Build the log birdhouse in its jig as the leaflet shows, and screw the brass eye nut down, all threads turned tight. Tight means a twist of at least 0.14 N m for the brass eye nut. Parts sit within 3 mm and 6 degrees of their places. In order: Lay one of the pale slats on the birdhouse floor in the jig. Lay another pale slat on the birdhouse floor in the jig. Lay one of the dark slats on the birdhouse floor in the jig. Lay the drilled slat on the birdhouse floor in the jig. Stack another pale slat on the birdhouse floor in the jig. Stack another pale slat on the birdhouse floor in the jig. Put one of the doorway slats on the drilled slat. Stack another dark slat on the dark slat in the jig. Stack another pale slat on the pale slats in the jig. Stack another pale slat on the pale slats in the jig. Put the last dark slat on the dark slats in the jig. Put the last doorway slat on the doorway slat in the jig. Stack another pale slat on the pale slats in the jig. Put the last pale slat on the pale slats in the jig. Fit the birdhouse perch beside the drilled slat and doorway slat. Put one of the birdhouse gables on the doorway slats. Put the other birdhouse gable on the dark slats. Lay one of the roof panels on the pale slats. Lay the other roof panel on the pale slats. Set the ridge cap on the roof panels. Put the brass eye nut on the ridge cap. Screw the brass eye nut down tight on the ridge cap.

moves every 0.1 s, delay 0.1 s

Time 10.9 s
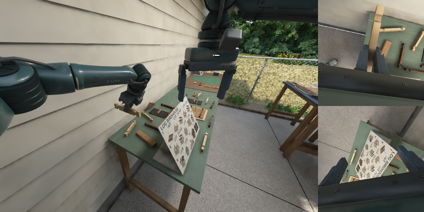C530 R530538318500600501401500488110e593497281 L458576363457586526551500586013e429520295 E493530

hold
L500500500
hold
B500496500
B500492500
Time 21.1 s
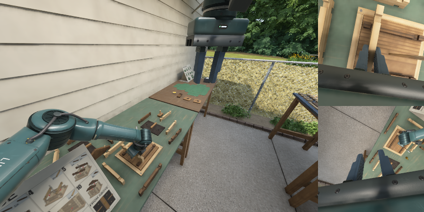C530 R530525318500600501401500488032e590493280 L460642348458586528555500583013e429552301 E493530

L500510500
hold
hold
L500500500
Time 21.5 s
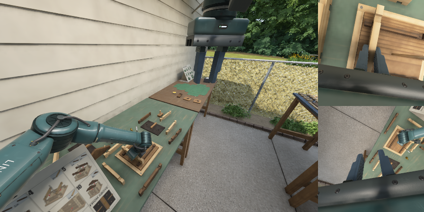C530 R530525318500600501401500488032e590493280 L460645348458586528555500583013e430554301 E493530

hold
hold
hold
L500501500
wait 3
L500503500
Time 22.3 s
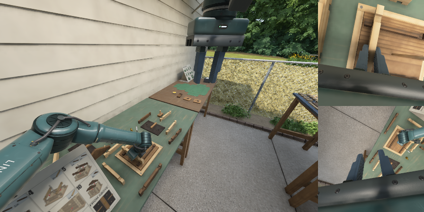C530 R530525318500600501401500488032e590493280 L460645348458586528555500583013e430554301 E493530

L500505500
L500505500
L499503500
hold
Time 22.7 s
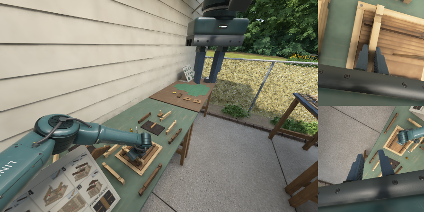C530 R530525318500600501401500488032e590493280 L460647348458586528555500583013e430555301 E493530

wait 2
L500501500
L501502500
L501503501
L501503501
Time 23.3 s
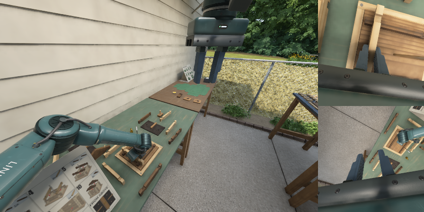C530 R530525318500600501401500488032e590493280 L460647348458586528555500583013e431555301 E493530

L500502500
L500501500
hold
hold
L500501500500499500519
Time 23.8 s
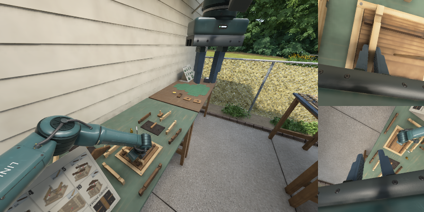C530 R530525318500600501401500488032e590493280 L460648348458587528555500584013e431556301 E493530

hold
hold
hold
hold
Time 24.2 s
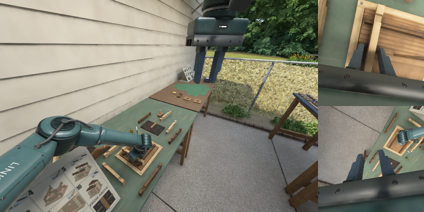C530 R530525318500600501401500488032e590493280 L460648348458587527554500584032e431556301 E493530

hold
L500498500
L500495500500501500500
L500490500
L500484500
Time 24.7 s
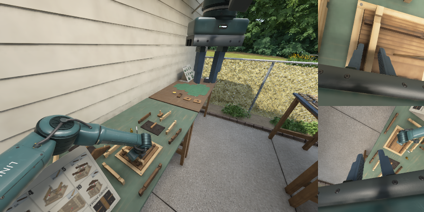C530 R530525318500600501401500488032e590493280 L460647348458587528555500584032e431556301 E493530

L499477500
L498470500
L496462499500501500500
L492453497500502500500e483466495
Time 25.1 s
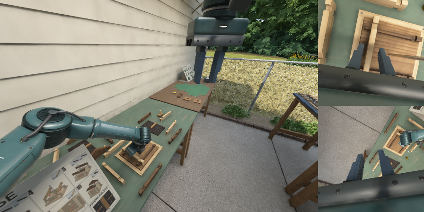C530 R530525318500600501401500488032e590493280 L459636348458586528555500583032e428550300 E493530

L485449495499504500500e477461491
L476450493498506500500
L466456490498508501500
L456462487497510501500
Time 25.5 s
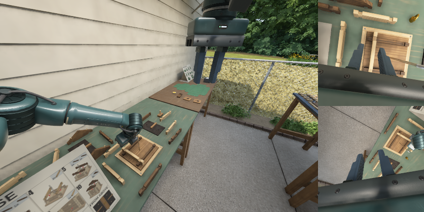C530 R530525318500600501401500488032e590493280 L449613345461587530562501578032e413531294 E493530

L451467485497512501500
L448469484497513501500
L447472483497513501500e452485455
L445476483496513501500e454492451
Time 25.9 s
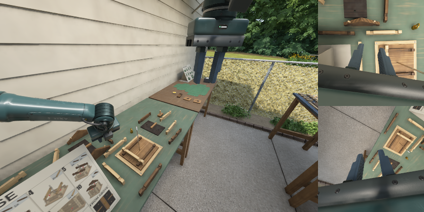C530 R530525318500600501401500488032e590493280 L428600338466588534576505565032e391523277 E493530

L444481483496514502500e453509448
L442487482497514502500
L441495482497514502500e462526445
L442502482497514503500e469530447
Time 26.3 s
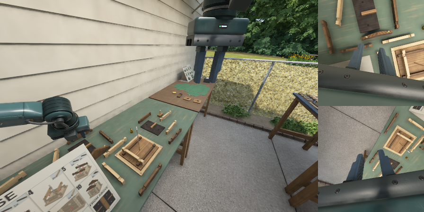C530 R530525318500600501401500488032e590493280 L407594332471589536586508550032e376526260 E493530

L442511482497514503500
L444519482497514503500
L444525482497514503500
L444526483497514503500
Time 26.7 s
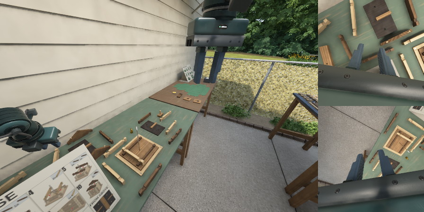C530 R530525318500600501401500488032e590493280 L380601323476589538595513528032e365542233 E493530

L445526483498513503500
L446526482498514503500
L446527482498514503500
L446527483498514504500
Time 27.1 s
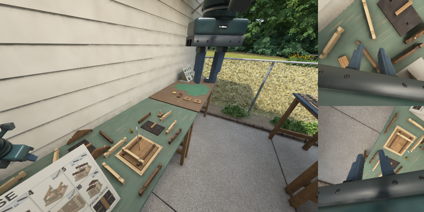C530 R530525318500600501401500488032e590493280 L357612316481590540598517508032e364549220 E493530

L446526483498514504500
L446526483499514503500
L446526483499514503500
L447526483499514504500
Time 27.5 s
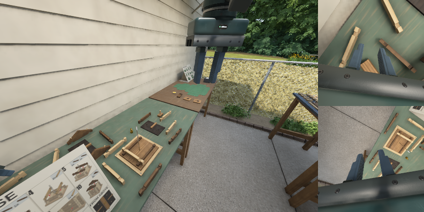C530 R530525318500600501401500488032e590493280 L336622310485590541597521491032e364551217 E493530

L452525485499513504500
L460524487499511503500
L471519492500508502500e500503520
L484513496500505502500e501505513
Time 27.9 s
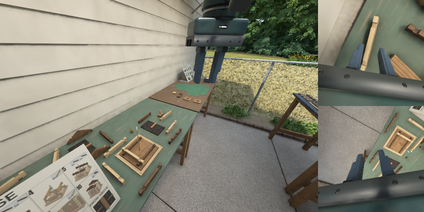C530 R530525318500600501401500488032e590493279 L316633303488590543593525473032e364550226 E493530

L494507499e501504506
hold
L500501500
hold
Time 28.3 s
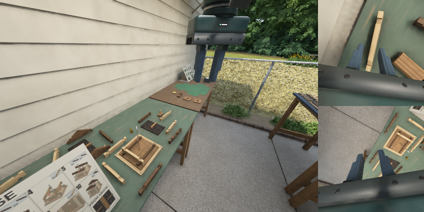C530 R530524318500600501401500488032e589493279 L315634303488590543592526472032e364551228 E493530

hold
L499505500
L499510501
L498518502
L497525503
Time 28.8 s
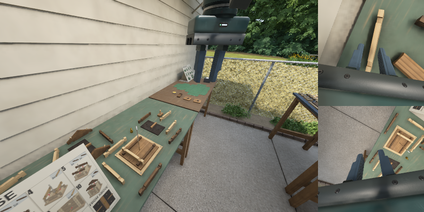C530 R530524318500600501401500488032e589493280 L314639303488590543592526472032e364552231 E493530

L497528502500501500500
L499526501
L499519500
L500512500
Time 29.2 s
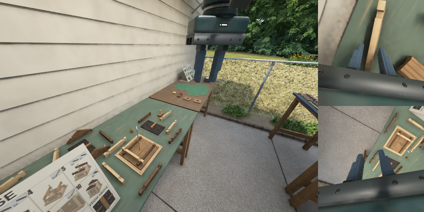C530 R530524318500600501401500488032e589493279 L313649304488590543592526471032e366558238 E493530

L500505500
L500502500
hold
hold
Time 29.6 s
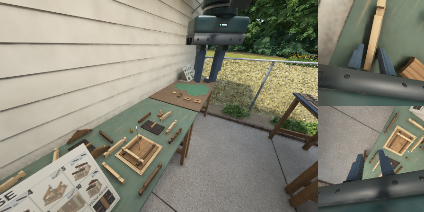C530 R530524318500600501401500488032e589493279 L313651304488590543592526471032e366559239 E493530

L500500500500500500468
hold
hold
hold
hold
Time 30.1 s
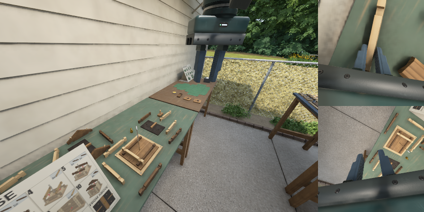C530 R530524318500600501401500488032e589493279 L313651304488590543592526471014e366559239 E493530

hold
L500499500
L500496500
L502491500
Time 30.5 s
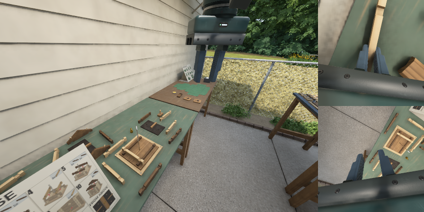C530 R530524318500600501401500488032e589493279 L313650304488590543592526471013e366558238 E493530

L508482501500499500500
L517475503500497499500
L529470505500496498500
L538467507499495498500
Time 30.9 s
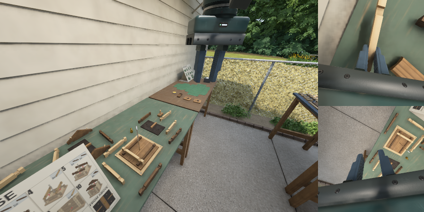C530 R530524318500600501401500488032e589493279 L320641305488590542593525474013e364551229 E493530

L544465509499494498500
L548463510500492498500
L550463510500492499500
L550463510499493498500e501498489
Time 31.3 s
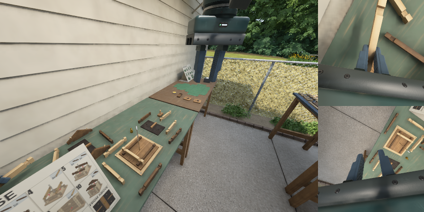C530 R530524318500600501401500488032e589493280 L340625309486590541596523483013e364551217 E493530

L550464510499493498500e500496497
L551464511500492498500
L551465510500492498500
L551464510500493497500
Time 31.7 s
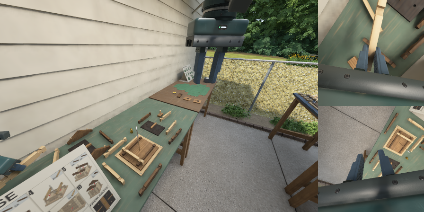C530 R530525318500600501401500488032e590493280 L362611313483591539598520494013e364550217 E493530

L551464510499493497500
L551464511499493497500
L552464511500493497500
L552465510500493497500
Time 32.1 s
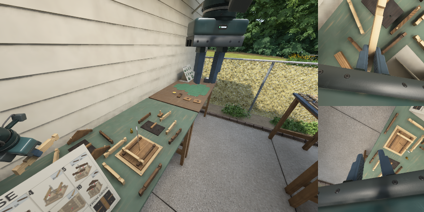C530 R530525318500600501401500488032e590493280 L381597317483592537598517503013e364547224 E493530

L551465510500493498500
L551465511500492498500
L553471511501492497500
L555479511501492497500
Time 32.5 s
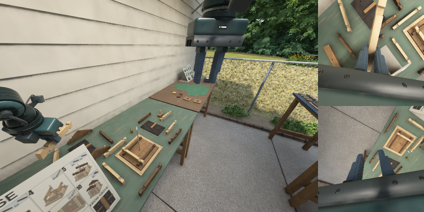C530 R530525318500600501401500488032e590493280 L405581322482592535598514515013e368536244 E493530

L555493511500493497500
L555507512500493497500
L550523511501493498500
L545536510501493498500
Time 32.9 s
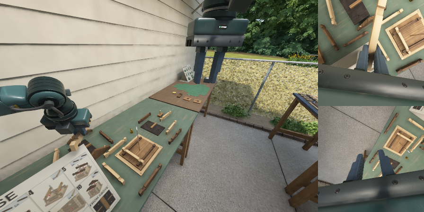C530 R530525318500600501401500488032e590493280 L426581326481592533596511524013e375531259 E493530

L539546508501494498500e525510537
L535550507501495498500e524514533
L533553507501496498500e526520532
L532553507501496498500e529524531
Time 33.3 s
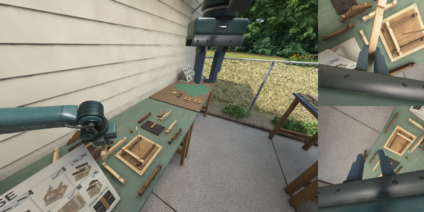C530 R530525318500600501401500488032e590493280 L444604329480593532594508533013e388537279 E493530

L530550506501496499500
L527544505501496499500
L519532504
L512519502500499499500
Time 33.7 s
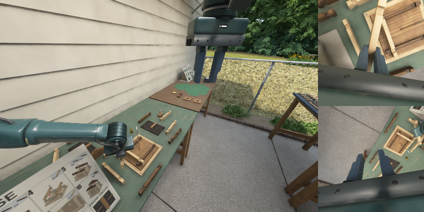C530 R530525318500600501401500488032e589493279 L455622331480593532592507538013e399547289 E493530

L505508501500499499500
hold
L500500500
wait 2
B504497507
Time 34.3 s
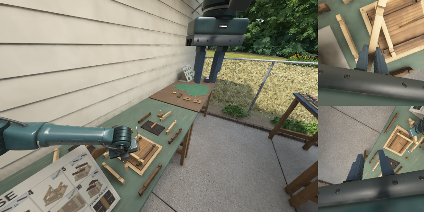C530 R530525318500600501401500488032e590493280 L456624332480593532592506539013e400549290 E493530

B511490519
B520482534
B528476547
B534472556
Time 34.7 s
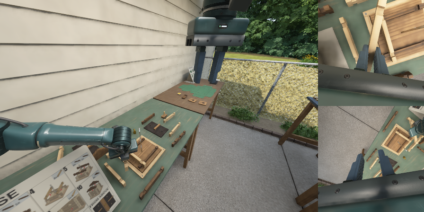C530 R530525318500600501401500488032e590493277 L456624332480593532592506539013e400549290 E493530

B538469560
B538469561
B535471558
B530475550
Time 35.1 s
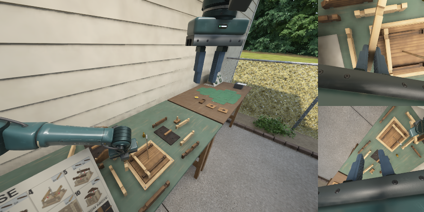C530 R530525318500600501401500488032e589493275 L456624332480593532592506539013e400548290 E493530

B524480539
B515487526
hold
hold
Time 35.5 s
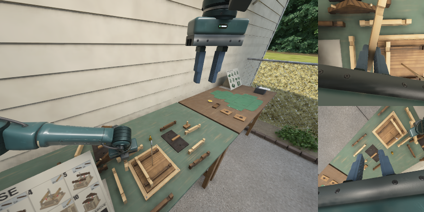C530 R530525318500600500401500488032e589493279 L456624331480593532592506539013e400548289 E493530

hold
hold
hold
hold
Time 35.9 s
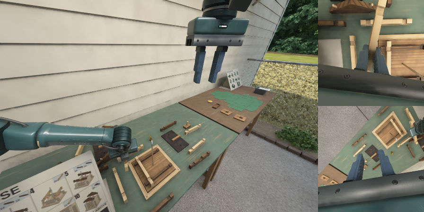C530 R530525318500600501401500488032e589493279 L456624332480593532592506539013e400548289 E493530

hold
hold
hold
L501495500
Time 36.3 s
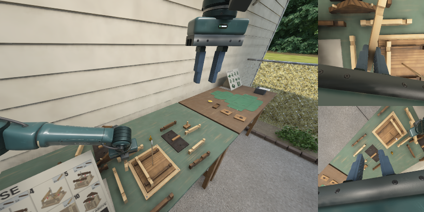C530 R530525318500600501401500488032e590493279 L456624332480593532592506539013e400549290 E493530

L502489500
L507480501500499500500
L513472503500498499500
L520463505500497499500
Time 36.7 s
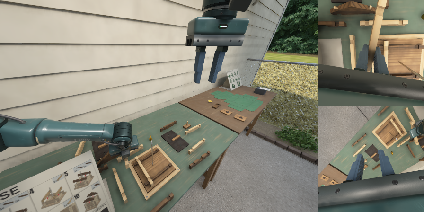C530 R530525318500600501401500488032e590493280 L458618332480593532592506540013e401547290 E493530

L527456506501496499500
L534452506501495499500
L538452507501494499500e533474511
L541456508501494499500
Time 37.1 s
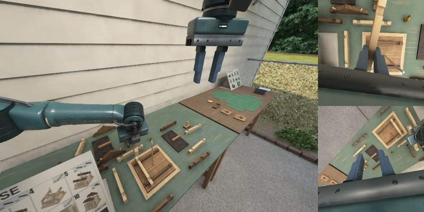C530 R530525318500600501401500488032e590493280 L470600335479593531589504546013e409539294 E493530

L542463509501494498500
L541479509500494498500
L538496508501495498500
L534518507501496499500
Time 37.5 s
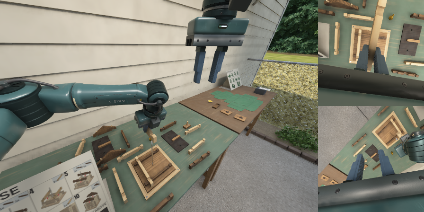C530 R530525318500600501401500488032e589493280 L488587338478593530584502554013e426531298 E493530

L528535507501496499500
L521550506501497499500
L516558504501498499500
L513561503
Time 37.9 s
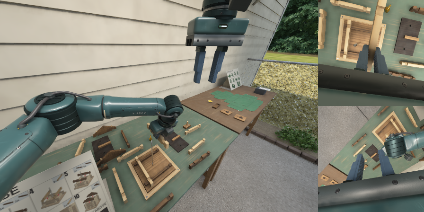C530 R530525318500600501401500488032e589493279 L499606341478593530581501558013e441542301 E493530

L511561503501499500500
L508558502
L506553501500499499500
L504543501500499499500
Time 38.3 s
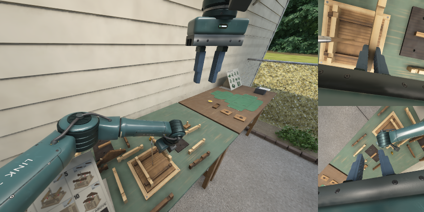C530 R530525318500600501401500488032e589493279 L503631342478593530580500559013e448557301 E493530

L503533501
L502521500
L500511500
hold
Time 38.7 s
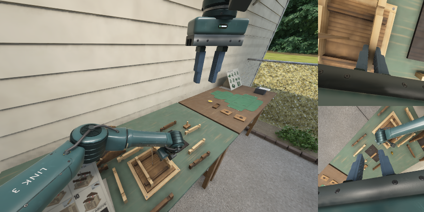C530 R530525318500600501401500488032e589493280 L504641342478593530580500560013e451563300 E493530

L500501500
hold
hold
L500502500
L501505501
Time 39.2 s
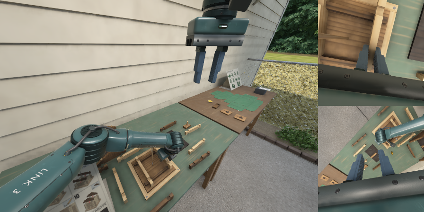C530 R530525318500600501401500488032e590493280 L504641342478593530580500560013e451563300 E493530

L501507501
L501507500
hold
L500501500
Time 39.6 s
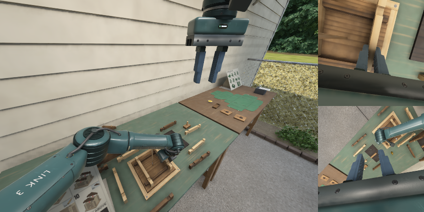C530 R530525318500600501401500488032e590493279 L504644342478593530580500560013e452565299 E493530

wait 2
L500503501
L500506501500500501500
L499506500
hold
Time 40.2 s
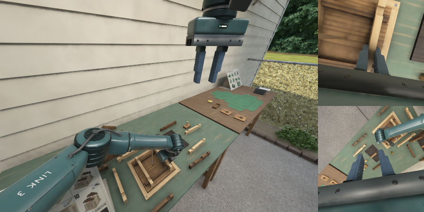C530 R530525318500600501401500488032e590493280 L505646343477593530580500560013e453566299 E493530

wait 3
L498503499
hold
L497503499
L497503498
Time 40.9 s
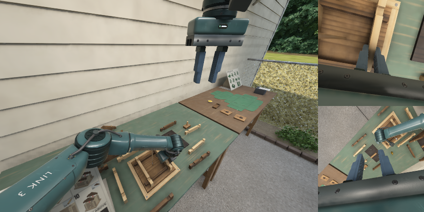C530 R530525318500600501401500488032e589493280 L504646343478593530580500560013e452566299 E493530

L496503498
L498502499
L498502499
hold
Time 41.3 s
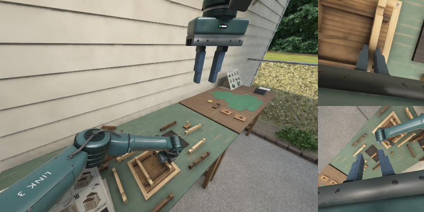C530 R530525318500600501401500488032e589493279 L504646342478593530580500560013e452566299 E493530

hold
L499502500
L500504500
L501504500
L501503501
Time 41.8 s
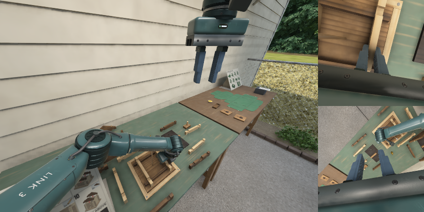C530 R530525318500600501401500488032e590493280 L504648342477593530580500560013e453567299 E493530

hold
hold
hold
L500500501
hold
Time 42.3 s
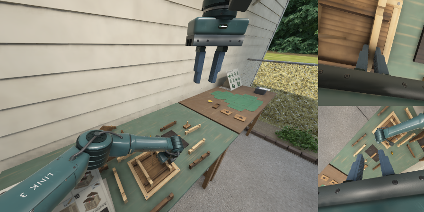C530 R530525318500600501401500488032e590493280 L504648342477593530580501560013e453567299 E493530

hold
hold
L500500500500500500519
hold
hold
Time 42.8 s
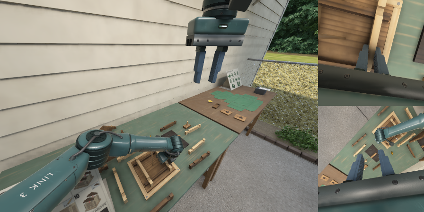C530 R530525318500600501401500488032e590493280 L504648343477593530580500560017e453567299 E493530

hold
L500499500
L499495500
L499489499
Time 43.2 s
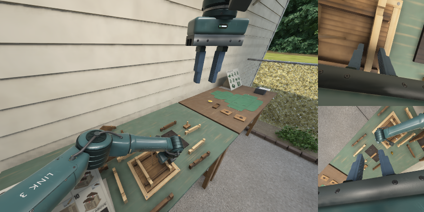C530 R530525318500600501401500488032e590493280 L504647342477593530580500560032e453566299 E493530

L499481499
L500478500
L500481500
L500489500
